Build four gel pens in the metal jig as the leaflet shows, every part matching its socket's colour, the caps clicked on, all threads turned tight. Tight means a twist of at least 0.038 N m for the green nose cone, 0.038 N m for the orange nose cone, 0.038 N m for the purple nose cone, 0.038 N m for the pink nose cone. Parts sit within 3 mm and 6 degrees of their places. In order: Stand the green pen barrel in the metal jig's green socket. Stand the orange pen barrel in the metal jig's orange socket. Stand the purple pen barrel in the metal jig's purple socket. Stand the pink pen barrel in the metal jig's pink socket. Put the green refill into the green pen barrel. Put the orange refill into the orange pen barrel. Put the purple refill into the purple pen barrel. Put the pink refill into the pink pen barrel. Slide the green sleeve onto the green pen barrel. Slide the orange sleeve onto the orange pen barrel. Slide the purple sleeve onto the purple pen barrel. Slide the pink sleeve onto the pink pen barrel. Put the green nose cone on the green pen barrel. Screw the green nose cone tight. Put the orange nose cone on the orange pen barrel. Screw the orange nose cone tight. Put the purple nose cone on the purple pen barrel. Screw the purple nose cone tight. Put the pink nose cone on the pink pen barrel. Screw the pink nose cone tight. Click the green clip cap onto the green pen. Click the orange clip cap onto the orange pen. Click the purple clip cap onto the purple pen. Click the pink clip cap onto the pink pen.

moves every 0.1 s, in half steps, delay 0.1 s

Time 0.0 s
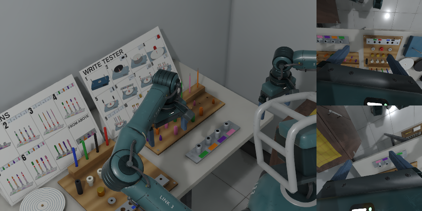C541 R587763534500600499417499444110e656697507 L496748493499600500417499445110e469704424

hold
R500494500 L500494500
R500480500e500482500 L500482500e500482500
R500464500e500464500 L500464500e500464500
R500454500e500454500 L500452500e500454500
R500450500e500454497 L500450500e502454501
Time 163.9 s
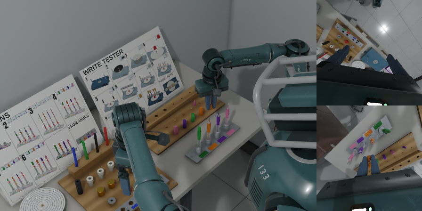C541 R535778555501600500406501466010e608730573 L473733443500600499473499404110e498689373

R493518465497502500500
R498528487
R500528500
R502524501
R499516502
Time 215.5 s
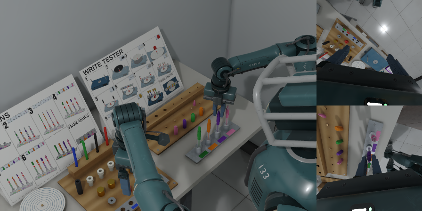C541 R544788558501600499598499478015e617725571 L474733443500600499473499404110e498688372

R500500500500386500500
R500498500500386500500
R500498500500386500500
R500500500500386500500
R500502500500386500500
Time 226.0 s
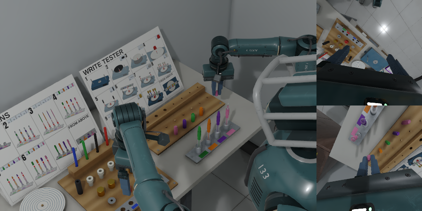C541 R545781579500600501401500487010e620723570 L473733443500600499473499404110e498688372

R539502449498480499500
R521518470
R506526490
R500528500e497510503
R499524502e497510503
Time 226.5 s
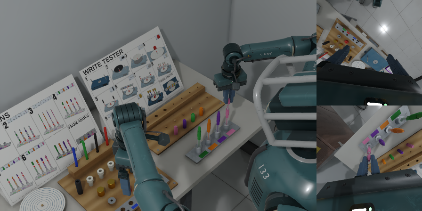C541 R553781568500600500405500469010e628718566 L474733443500600499473499404110e498688372

R499516502
R500510500
R500506500
hold
R500500500
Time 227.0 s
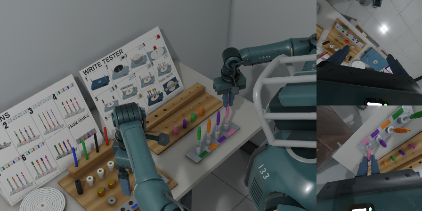C541 R553786568500600500405500469010e627719566 L473733443500600499473499404110e498688372

hold
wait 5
R499500502500482500500
R499500502500466500500
R500502500500476500500
R500502500500492500500
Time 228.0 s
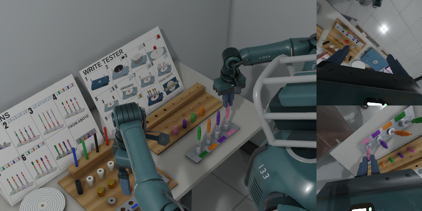C541 R553786568500600500410500457010e627719566 L474733443500600499473499404110e498688372

R500504500
R500506500
R500510500
R500508500
R500504500
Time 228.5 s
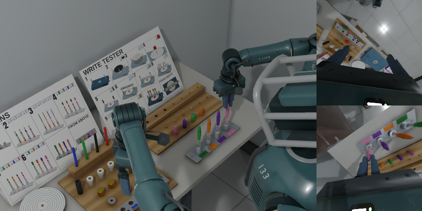C541 R553787568500600500411500454010e627719566 L474733443500600499473499404110e498688372

hold
hold
R502502501500546500500
R502502501500590500500
R503502500500608500500
R503504500500612500500
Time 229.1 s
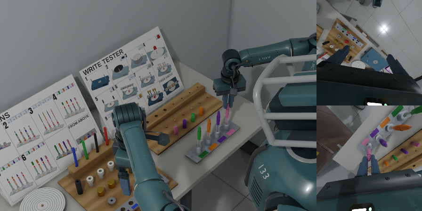C541 R553787568500600500401500484010e627719566 L474733443500600499473499404110e498688372

R504504498500612500500
R504502498500610500500e507502498
R504504498502610501500
R503504500502610501500
R503504497499610502500
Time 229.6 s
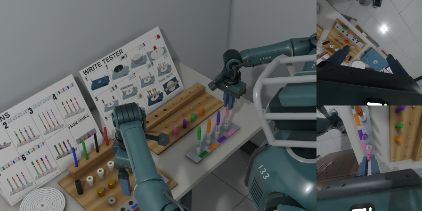C541 R554787568500600500435500576010e627718566 L474733443500600499473499404110e498688372

R503504497499610502500
R500504497500612500500
R500504497500610500500e499506502
R500504497500608500500
R500504497500610500500
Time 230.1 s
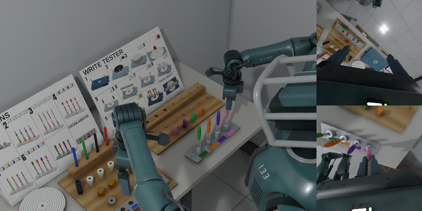C541 R554787567500600500532500595010e628717565 L474733443500600500473499404110e498688372

R497504497500612500500
R497504497500610500500
R497504497500610500500
R498504499499610502500e496508502
R497504500499612502500
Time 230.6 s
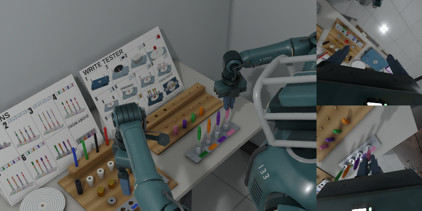C541 R554787566500600500597500523010e627717566 L474733443500600499473499404110e498688372

R496504502500610500500
R497504500498610499500
R499504502500610500500
R497504503500608500500
R497504503500602500500
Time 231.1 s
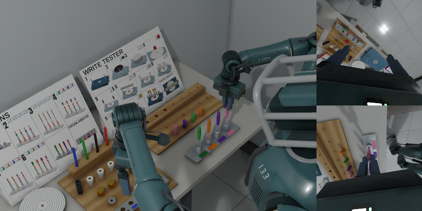C541 R553787567500600500569500428010e626718566 L473733443500600499473499404110e498688372

R499504502500564500500
R502504501500524500500
hold
hold
R500504500500500500510
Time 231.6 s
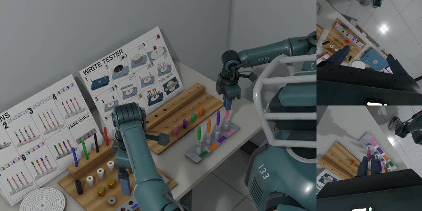C541 R553788567500600500527500404010e626717566 L474733443500600500473499404110e498688372

R500504500500500500505
hold
hold
R500498500500492500500
R500498500500454500500
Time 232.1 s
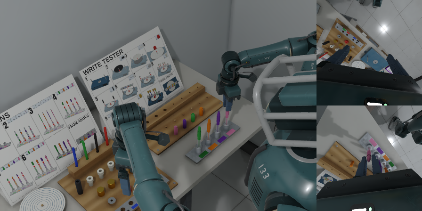C541 R553788567500600500527500404015e626717566 L474733443500600499473499404110e498688372

R502500501500412500500e501504498
R502500501498392499500
R502500501498390499500
R502500501500388500500
R502500501500388500500
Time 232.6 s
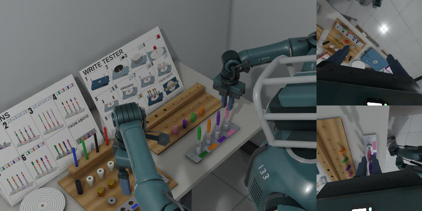C541 R553788567501600499585499448015e626718566 L473733443500600499473499404110e498689372

R503500500500388500500e503504500
R503500500500388500500
R502500501500388500500
R502500501501388498500
R500500500500388500500
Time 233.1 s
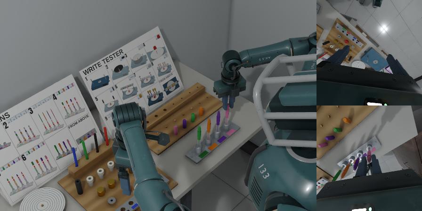C541 R553788567500600500588500548015e627718566 L474733443500600499473499404110e498688372

R500500500500388500500e503506500
R500500500500388500500
R500500500500390500500
R500500500500390500500
R500500500500388500500
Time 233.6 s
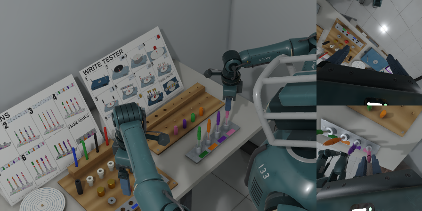C541 R553788567500600500504500600015e627718566 L474733443500600499473499404110e498688372

R500500500500388500500
R500500500500388500500e500506500
R500500500501390498500
R500500500501388498500
R500500500500388500500
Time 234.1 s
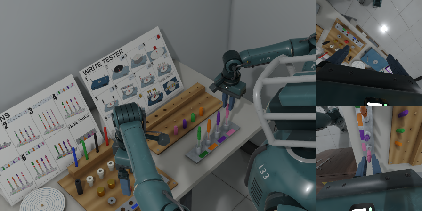C541 R553788567500600500416500554015e627719566 L473733443500600499473499404110e498688372

R500500500498388499500
R500500500498390499500
R500500500500390500500e500504500
R500500500500388500500
R500500500501388498500
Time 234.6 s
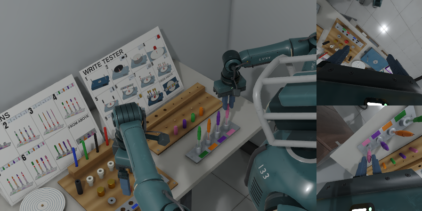C541 R553788567500600500411500455015e627718566 L473733443500600499473499404110e498688372

R500500500501388498500
R500500500500396500492
R500500500500436500500
R500500500500476500500e503506500
hold
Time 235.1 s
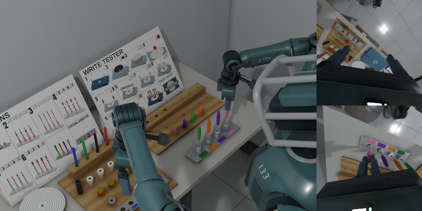C541 R553788567500600500480500402011e627718566 L474733443500600499473499404110e498688372

R500500500500508500500
R500500500500546500496
R500500500500588500500
R500500500500606500500
R500500500500610500500
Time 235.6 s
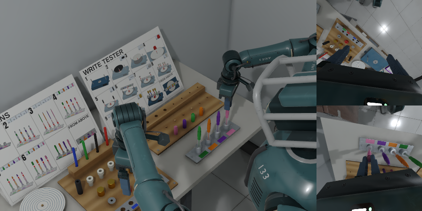C541 R553788567500600500450500413010e627719566 L473733443500600499473499404110e498689372

R500500500499610502500e503504500
R500500500500610503500
R500500500502610501500
R500500500500612500500
R500500500500612500500
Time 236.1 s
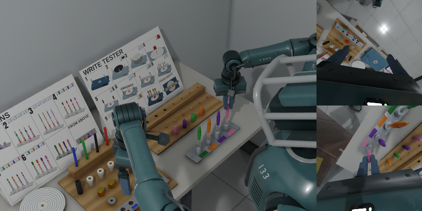C541 R553788567500600500400500498010e627719566 L474733443500600499473499404110e498688372

R500500500500610500500
R500500500499610502500
R500500500500612503500e504502498
R500500500502612501500
R500500500500610500500
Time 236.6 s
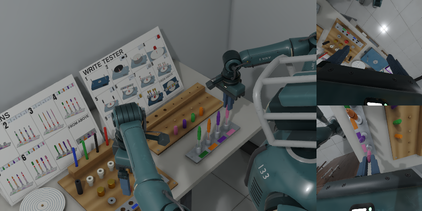C541 R553788567500600500448500585010e627718566 L473733443500600499473499404110e498688372

R500500500500610500500
R500500500500610500500
R500500500500612500500e499506502
R500500500500614500500
R500500500502610501500
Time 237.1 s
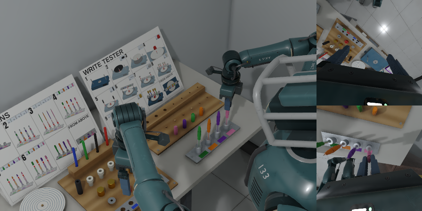C541 R553788567501600500546500589010e627718566 L473733443500600499473499404110e498688372

R500502500502610501500
R500502500500612500500
R500500500500612500500
R500500500500612500500
R500500500499610502500e501502498
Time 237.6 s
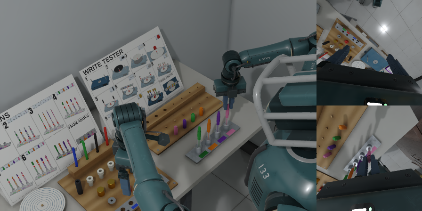C541 R553788567501600500600499506010e626718566 L474733443500600499473499404110e498688372

R502502501499612502500
R502502501500612500500
R500502500500610500500
R500502500500602500500
R500500500500566500500
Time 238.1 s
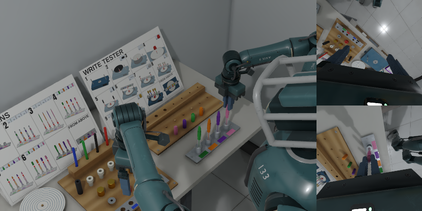C541 R553788567500600500556500417010e627717566 L473733443500600500473499404110e498689372

hold
R500500500500504500500
hold
hold
R500502500500500500510
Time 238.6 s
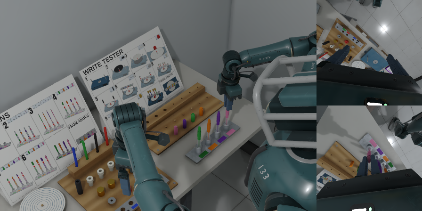C541 R553788567500600500529500404010e627717566 L474733443500600499473499404110e498689373

R500502500500500500504e499506502
R500500500e499508502
hold
R500500500500492500500
R500500500500454500500
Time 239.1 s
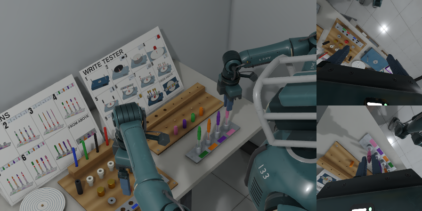C541 R553788567500600500529500404014e627718566 L474733443500600499473499404110e498688372

R500500500500412500500
R500500500500394500500
R500500500501390498500
R500498500501390498500e502508501
R500498500500388500500
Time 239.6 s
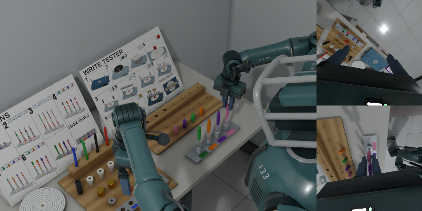C541 R553788567500600500586500449014e627717566 L474733443500600499473499404110e498688372

R500500500500390500500
R500500500501390498500
R500500500500390500500
R500500500498390499500
R500500500500390500500
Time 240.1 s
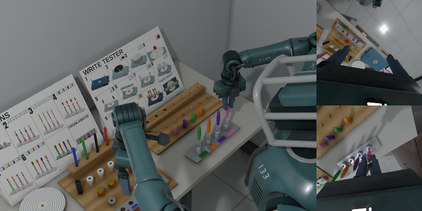C541 R553788567500600500587500549014e627718566 L473733443500600499473499404110e498688372

R500500500500388500500e503504500
R500500500501390498500
R500500500500388500500
R500500500500390500500
R500500500500390500500
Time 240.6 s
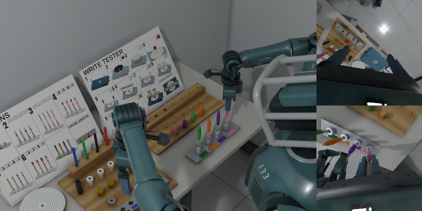C541 R553788567500600500503500600014e627718566 L473733443500600499473499404110e498688372

R500500500500390500500e503504500
R500500500500388500500
R500500500501390498500
R500500500501388498500
R500500500500388500500
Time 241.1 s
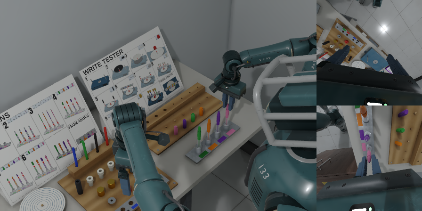C541 R553788567500600500416500554014e627718566 L474733443500600499473499404110e498688372

R500500500498390499500e502506501
R500500500501390498500
R500500500500390500500
R500500500500388500500
R500500500501390498500
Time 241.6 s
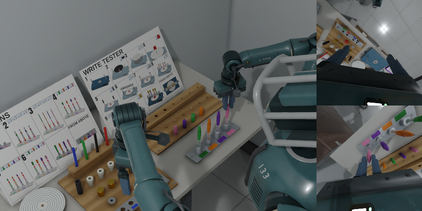C541 R553788567500600500411500455014e627719566 L474733443500600499473499404110e498688372

R500500500501390498500e499508502
R500500500498396499493
R500500500500434500500
R500500500
hold
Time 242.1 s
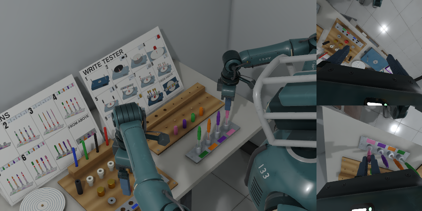C541 R553788567500600500479500402011e627719566 L474733443500600499473499404110e498688372

R500500500500508500496
R500500500500546500500
R500500500500588500500
R500500500500606500500
R500500500499610502500
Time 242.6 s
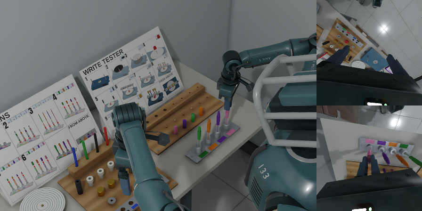C541 R553788567500600500449500414010e627719566 L474733443500600499473499404110e498688372

R500500500499610502500
R500500500500612500500e500502500
R500500500500612500500
R500500500500610500500
R500500500500612500500
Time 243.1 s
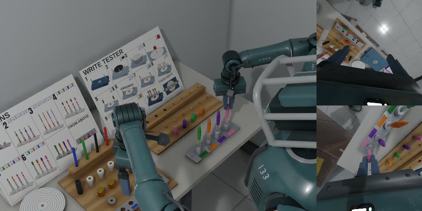C541 R553788567501600500400501499010e627719566 L473733443500600499473499404110e498689372

R500500500502612501500e503502500
R500500500502612501500
R500500500499610502500
R500500500499610502500
R500500500500612500500
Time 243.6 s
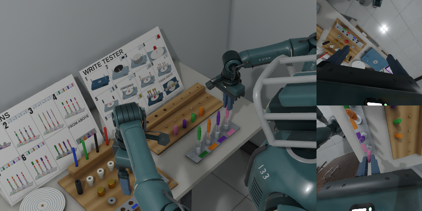C541 R553788567500600500448500585010e627718566 L474733443500600499473499404110e498688373

R500500500500612500500e499506502
R500502500502610501500
R500502500502610501500
R500500500500610500500
R500500500500612500500
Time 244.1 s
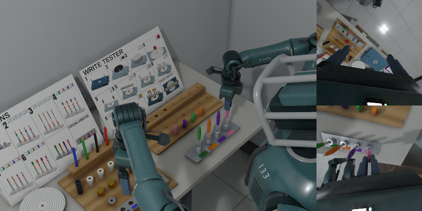C541 R553788567500600500547500588010e627718566 L474733443500600499473499404110e498688372

R500502500500612500500
R500502500500612500500
R500502500500612500500e503502500
R500502500500610500500
R500502500500610500500
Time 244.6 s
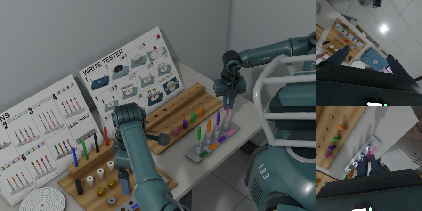C541 R553788567500600500600500504010e626718566 L473733443500600499473499404110e498688372

R502502501500610500500
R502502501500612500500e503502500
R500502500500610500500
R500502500500604500500
R500502500500564500500
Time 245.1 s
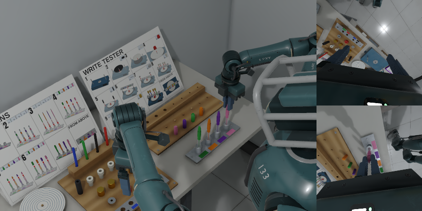C541 R553788567500600500554500416010e626718566 L474733443500600499473499404110e498689372

R500502500500524500500
hold
R500502500500500500500
hold
R500502500500500500510
R500502500500498500504
R500502500500498500500
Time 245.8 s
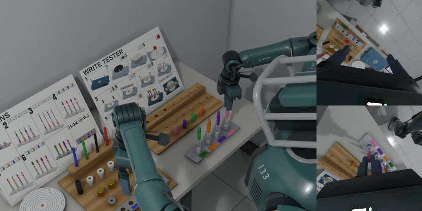C541 R553788567500600500528500404010e626717566 L474733443500600499473499404110e498689372

hold
hold
hold
R500500500500492500500
R500498500500452500500
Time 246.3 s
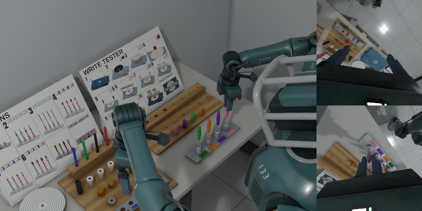C541 R553788567500600500529500404014e626717566 L473733443500600499473499404110e498689372

R500498500500410500500
R500500500500390500500
R500500500500386500500e503504500
R500500500500386500500
R499500502500386500500
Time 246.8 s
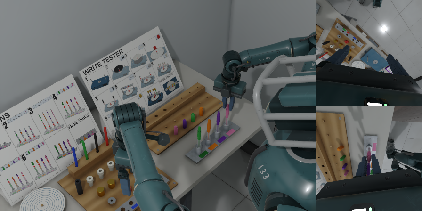C541 R553788567500600500592500460014e627717566 L473733443500600499473499404110e498689372

R500500500501388498500
R500500500501388498500e502506501
R500500500500386500500
R500500500500386500500
R500500500500386500500
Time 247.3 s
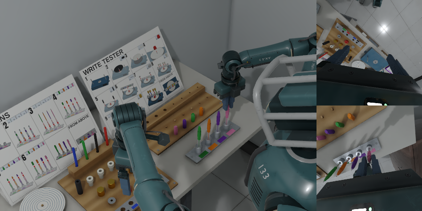C541 R553788567500600500579500561014e627718566 L474733443500600499473499404110e498688372

R500500500500386500500
R500500500500386500500
R500500500501386498500e502506501
R500500500501386498500
R500500500500388500500
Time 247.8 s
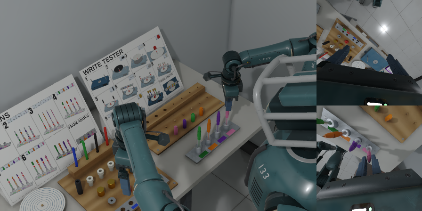C541 R553788567500600500486500599014e627718566 L474733443500600499473499404110e498688372

R500500500498386499500
R500498500498386499500
R500500500500388500500e500506500
R500500500500388500500
R500500500500386500500
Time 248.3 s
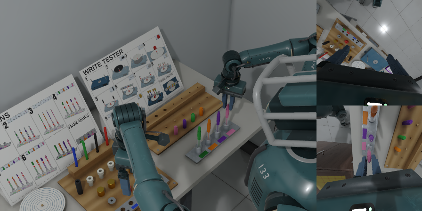C541 R553788567500600500407500536014e627718566 L473733443500600499473499404110e498688372

R500500500501386498500
R500500500501386498500
R500500500500392500493
R500500500500434500500
R500500500500476500500
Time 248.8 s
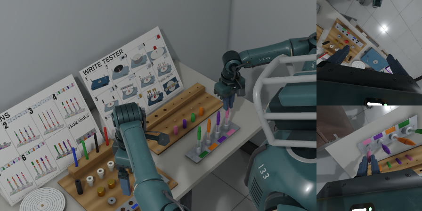C541 R553788567500600500419500441011e627718566 L473733443500600499473499404110e498688372

hold
R500500500500508500496
R502500501500548500500e503506500
R500500500500588500500
R500500500500608500500
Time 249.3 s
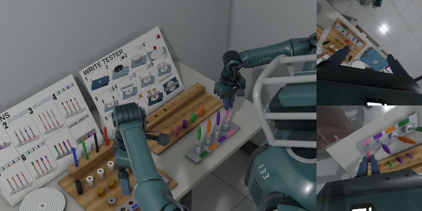C541 R553788567500600500409500458010e627719566 L473733443500600499473499404110e498688372

R500500500500612500500
R500500500500612500500
R500500500499614502500
R500500500500614503500e501502498
R500500500500614500500
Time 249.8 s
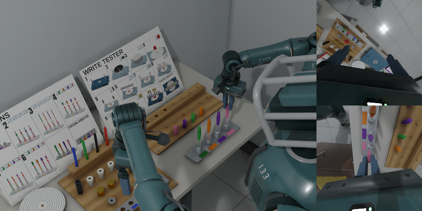C541 R553788567500600500418500557010e627718566 L473733443500600499473499404110e498688372

R500500500500612500500
R500500500500612500500
R500500500500612500500
R500500500502614501500e503504500
R500500500502612501500
